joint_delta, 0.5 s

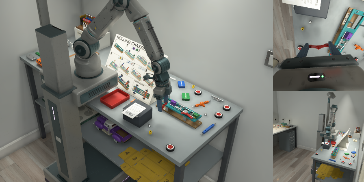R joints 72 33 -11 113 14 29 -19, 132 -486 138, 2 -11 -99, 96 27 -1, 69. Torso joints 580. Base. Camera -931 -1278 1134, 61 56 -57, 68 -74 0

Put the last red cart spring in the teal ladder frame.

R324618346342597588945494 B500500500
